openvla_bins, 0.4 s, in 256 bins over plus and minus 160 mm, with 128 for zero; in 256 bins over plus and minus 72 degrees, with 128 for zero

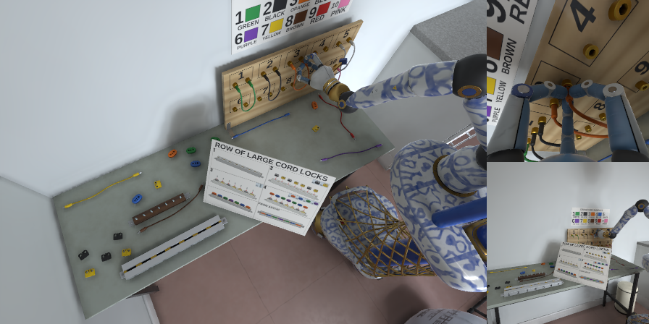R 233 -384 983, -49 -73 48, 4 53 85, 6, tips 0 -10 131, 10 5 132, -10 6 132. Base. Camera 1016, 4 -41 -91

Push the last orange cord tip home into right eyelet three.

125 123 131 128 128 128 0 128 128 128 128 128 128 128 128 128 128 128 128
